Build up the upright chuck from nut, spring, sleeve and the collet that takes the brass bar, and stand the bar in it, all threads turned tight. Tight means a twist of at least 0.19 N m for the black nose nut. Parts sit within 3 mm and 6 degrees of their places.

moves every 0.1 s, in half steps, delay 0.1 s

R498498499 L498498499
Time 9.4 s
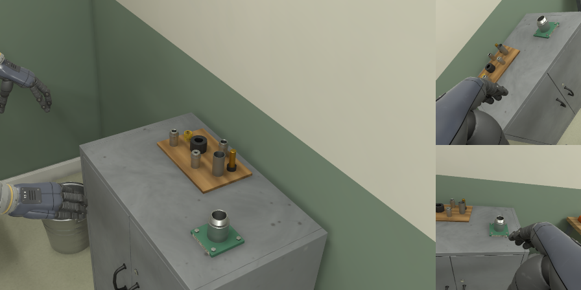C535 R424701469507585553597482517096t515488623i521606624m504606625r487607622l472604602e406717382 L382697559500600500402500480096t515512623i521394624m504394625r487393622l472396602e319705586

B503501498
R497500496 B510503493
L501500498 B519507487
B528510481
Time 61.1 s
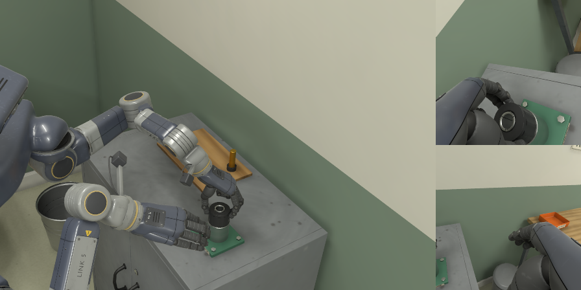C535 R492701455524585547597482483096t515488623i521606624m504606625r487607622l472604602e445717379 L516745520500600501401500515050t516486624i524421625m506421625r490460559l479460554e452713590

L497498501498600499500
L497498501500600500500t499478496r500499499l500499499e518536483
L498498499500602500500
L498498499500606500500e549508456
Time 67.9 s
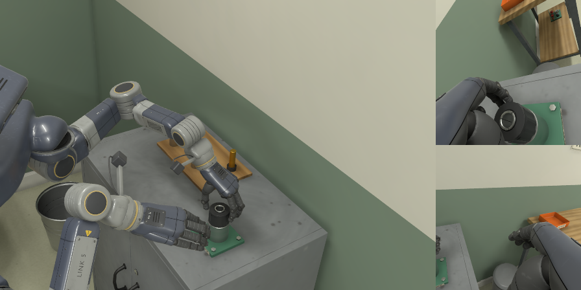C535 R492701455524585547597482483096t515488623i521606624m504606625r487607622l472604602e445717379 L516745520500600501407500538063t515492624i523414625m506414625r490460566l478461559e446706593

L501498498498392499500
L498498499500392500500t500497500i500503500m500503500
L496498498502410501500t500495500i500505500m500505500
L496498498502434501500m500505500
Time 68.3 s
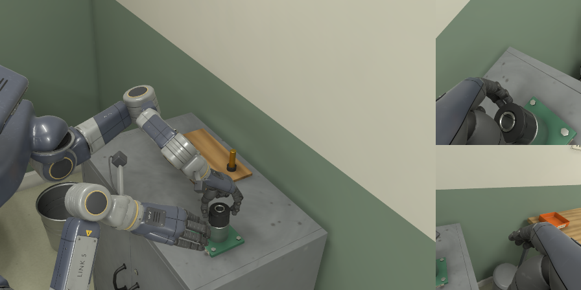C535 R492701456524585547597482483096t515488623i521606624m504606625r487607622l472604602e445717379 L517745520500600499407500462062t515492624i523415625m506415625r490460566l478461560e459703581

L497498501502462501500t499496500i500505500m500505500
Lt499496500i500504500m500505500
L497500501500498500500t500498500i500501500m500501500
Lt501489499i500504500m500504499r500499498l501500498
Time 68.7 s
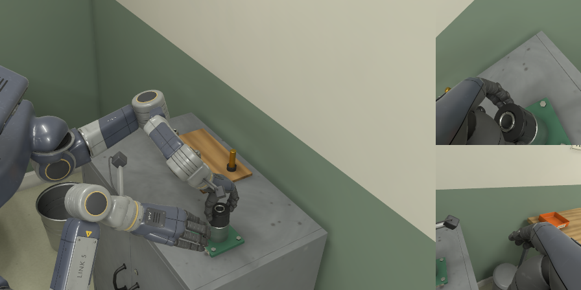C535 R492701455524585547597482483096t515488623i521606624m504606625r487607622l472604602e445717379 L517745519500600500424501435053t515488625i524420626m506420626r490460566l478461560e464701573

L496500500500502500500t501480497i499508499m500508498r500500497
L497498501500520500500t502478496i499510498m500510497l501500497
L497498501500544500500t501477496i499512498m500512497r500500497
L497500501499574502500i499512498r500500497l500500497e458518557
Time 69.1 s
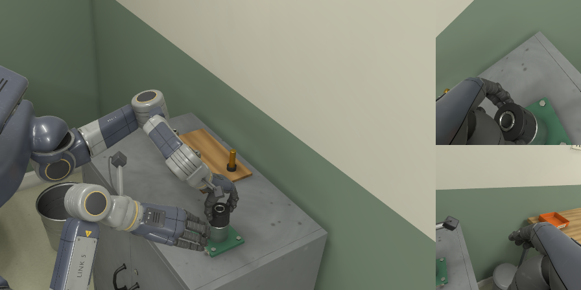C535 R492701455524585547597482483096t515488623i521606624m504606625r487607622l472604602e445717379 L516745519500600500420500439051t516486624i524421625m506420625r491460564l479461558e463702575

L497500501499596502500
L497498501500604500500r500500497l500500498e443546565
L497498501500602500500l500499498e447540553
L498498499498600499500r499500497l500499498
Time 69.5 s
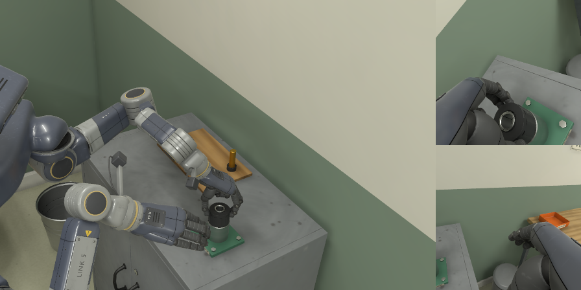C535 R492701455524585547597482483096t515488623i521606624m504606625r487607622l472604602e445717379 L516745519499600500400499500050t516486624i524421625m506421625r491460560l479460555e453708588

Re501500498 L498498499498598499500e482550517
L497498501500598500500r500499498l500499498
L497498501500598500500
L498498499500600500500
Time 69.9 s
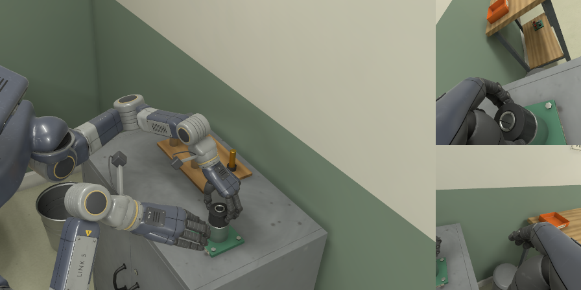C535 R492701456524585547597482483096t515488623i521606624m504606625r487607622l472604602e445717379 L516745519500600501426500567050t516486624i524421625m506421625r490460558l478459553e448718592

L497498501500606500500r499499499l500499499e552518453
L497500501500610500500e560490443
L498500499500610500500
L498498499502604501500r500498499e566472419
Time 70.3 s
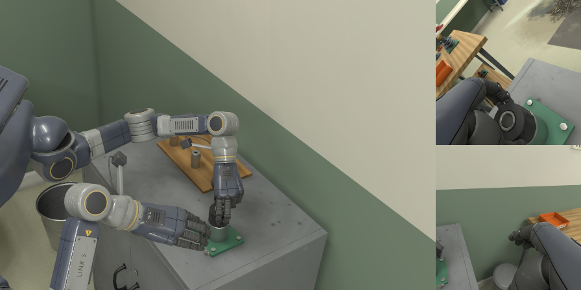C535 R492701455524585547597482483096t515488623i521606624m504606625r487607622l472604602e445717379 L517745519500600500494500600050t516486624i524421625m506421625r490459556l478458551e458722584

L497498501502584501500
L497498501500560500500t500485498i499508499m500508498r500499500
L497498501502532501500t500497500i500502500m500502500r500501500
Lt500501500i500499500m500499500
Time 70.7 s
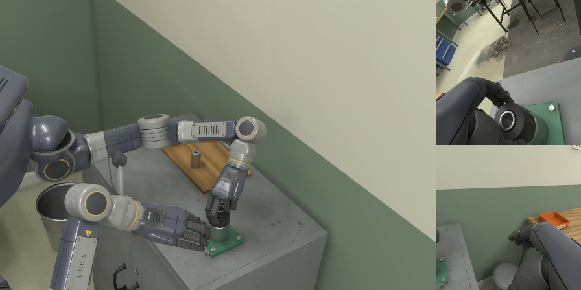C535 R492701455524585547597482483096t515488623i521606624m504606625r487607622l472604602e445717379 L517745519500600499553501585050t516486624i524421625m507421625r490457556l478458551e468718570

Lt500503500i500498500m500498500r500501500
L497498501500492500500t500503500i500497500m500497500
L496498500500472500500t499505500i500495500m500495500r500501501l500501501e484506526
L496500500500446500500r500501502l500502503
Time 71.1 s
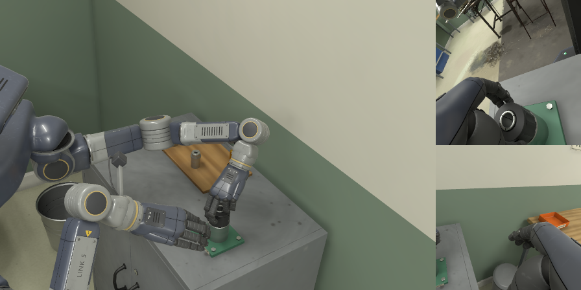C535 R492701455524585547597482483096t515488623i521606624m504606625r487607622l472604602e445717379 L517745519500600500555500583056t517489624i524418625m506418625r490458556l478458551e469717569

L497500501501418498500t499502500i500498500r500501506l500501504e454516566
L497498501500400500500r500501504l500500504
L497498501500392500500t499500500l501500503e436508568
L498498499500392500500r500499504l501500503
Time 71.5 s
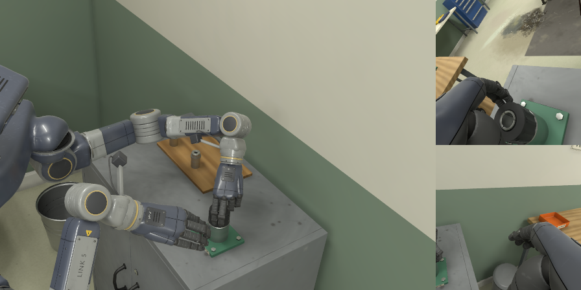C535 R492701456524585547597482483096t515488623i521606624m504606625r487607622l472604602e445717379 L517745520500600501502499600063t516492624i524414625m506414625r490460561l478459555e459720582

L496498498498394499500r500499504e446474546
L496498498498398499500r500500504
L496498498498404499500r500500502l500501501
L497498496498408499500
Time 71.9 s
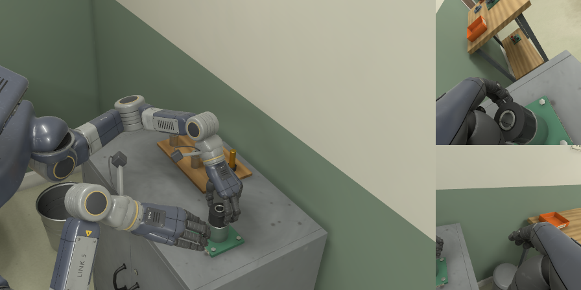C535 R492701455524585547597482483096t515488623i521606624m504606625r487607622l472604602e445717379 L516745520500600501431499572063t515492624i524414625m506414625r490459565l478459558e448716593

L497500496500404500500r500500501e525472479
L499500497500398500500l500501501e550494461
L500498500498394499500
L498498499500392500500e564462430
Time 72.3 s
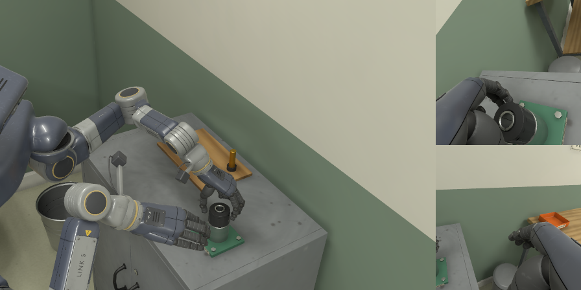C535 R492701455524585547597482483096t515488623i521606624m504606625r487607622l472604602e445717379 L516746519500600500400500509063t515492624i524414625m506414625r490460566l478460559e451709589

L498498499500402500500t500495500i500506500m500505500
L496498498500422500500l501500500e546472436
L496498500502450501500m500505500e526472455
L497498501502478501500t500496500i500504500m500505500
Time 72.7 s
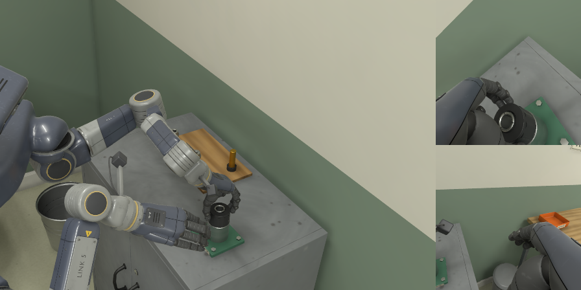C535 R492701455524585547597482483096t515488623i521606624m504606625r487607622l472604602e445717379 L517745519501600500418500442056t515489625i524419625m506417625r490460566l478461559e463702576

Lt500501500i499500500m500501500
Lt500492499i499504500m500503499r500500499
Lt501484498i499507499m500507498r500500497l500500498
Lt501477497i499511499m500510498
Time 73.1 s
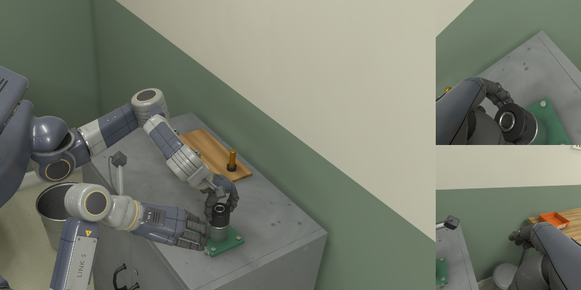C535 R492701455524585547597482483096t515488623i521606624m504606625r487607622l472604602e445717379 L517745520500600500424501435054t515488624i524420625m506420625r490460566l479461559e464700573

L497498501500504500500t501479497r500500497l501500497
L497498501500524500500t501478497i499513499m500511498r500500497e491514518
L498498499500548500500t501478496r500500497l501499498
L498500499499576502500r500500497l500500498
